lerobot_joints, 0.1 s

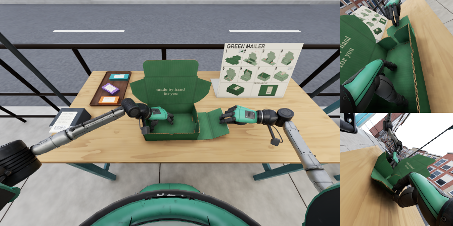R joints 4 37 4 84 108 -79 -105, 435 -266 50, 33 49 -81, 3 85 53, 0, tips 15 39 124, 23 54 126, 6 53 125, -10 40 61, -21 40 55. L joints 41 42 -63 104 59 -49 -14, 430 41 15, 2 -2 -100, -43 90 -3, 96, tips 15 10 124, 24 -102 126, 7 -101 125, -10 -40 66, -22 -39 59. Torso joints 287. Base. Head 0 49. Camera 110 0 553, 60 0 -80, 0 -100 0
{"right_j1.pos": 4.3, "right_j2.pos": 36.8, "right_j3.pos": 4.0, "right_j4.pos": 84.2, "right_j5.pos": 107.8, "right_j6.pos": -79.3, "right_j7.pos": -105.3, "right_grip.pos": 0, "right_thumb_x.pos": 15.1, "right_thumb_y.pos": 39.3, "right_thumb_z.pos": 123.7, "right_index_x.pos": 23.4, "right_index_y.pos": 54.2, "right_index_z.pos": 125.7, "right_middle_x.pos": 5.9, "right_middle_y.pos": 53.2, "right_middle_z.pos": 124.5, "right_ring_x.pos": -9.7, "right_ring_y.pos": 40.2, "right_ring_z.pos": 61.0, "right_little_x.pos": -20.7, "right_little_y.pos": 39.9, "right_little_z.pos": 54.9, "left_j1.pos": 41.3, "left_j2.pos": 41.6, "left_j3.pos": -63.3, "left_j4.pos": 103.5, "left_j5.pos": 59.1, "left_j6.pos": -48.6, "left_j7.pos": -14.1, "left_grip.pos": 100, "left_thumb_x.pos": 14.8, "left_thumb_y.pos": 9.5, "left_thumb_z.pos": 123.6, "left_index_x.pos": 23.8, "left_index_y.pos": -102.2, "left_index_z.pos": 125.5, "left_middle_x.pos": 6.7, "left_middle_y.pos": -100.6, "left_middle_z.pos": 125.1, "left_ring_x.pos": -10.0, "left_ring_y.pos": -40.3, "left_ring_z.pos": 66.2, "left_little_x.pos": -21.6, "left_little_y.pos": -38.8, "left_little_z.pos": 59.3, "t1.pos": 286.7, "forward.pos": 0.0, "left.pos": 0.0, "turn_left.pos": 0.0, "pan.pos": -0.1, "tilt.pos": 48.6}

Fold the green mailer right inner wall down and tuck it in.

{"right_j1.pos": 2.9, "right_j2.pos": 40.5, "right_j3.pos": 3.3, "right_j4.pos": 95.3, "right_j5.pos": 102.5, "right_j6.pos": -75.1, "right_j7.pos": -96.0, "right_grip.pos": 0, "right_thumb_x.pos": 17.0, "right_thumb_y.pos": 57.9, "right_thumb_z.pos": 116.7, "right_index_x.pos": 20.8, "right_index_y.pos": 41.9, "right_index_z.pos": 120.7, "right_middle_x.pos": 5.3, "right_middle_y.pos": 44.4, "right_middle_z.pos": 119.9, "right_ring_x.pos": -9.7, "right_ring_y.pos": 40.2, "right_ring_z.pos": 58.7, "right_little_x.pos": -20.7, "right_little_y.pos": 39.7, "right_little_z.pos": 53.4, "left_j1.pos": 41.0, "left_j2.pos": 40.8, "left_j3.pos": -63.9, "left_j4.pos": 101.8, "left_j5.pos": 59.2, "left_j6.pos": -48.5, "left_j7.pos": -14.9, "left_grip.pos": 100, "left_thumb_x.pos": 16.6, "left_thumb_y.pos": 5.5, "left_thumb_z.pos": 124.6, "left_index_x.pos": 23.8, "left_index_y.pos": -102.1, "left_index_z.pos": 125.6, "left_middle_x.pos": 5.6, "left_middle_y.pos": -107.6, "left_middle_z.pos": 126.0, "left_ring_x.pos": -10.1, "left_ring_y.pos": -40.4, "left_ring_z.pos": 65.6, "left_little_x.pos": -21.3, "left_little_y.pos": -38.9, "left_little_z.pos": 58.7, "t1.pos": 286.2, "forward.pos": 0.0, "left.pos": -0.1, "turn_left.pos": 0.0, "pan.pos": -0.2, "tilt.pos": 48.6}
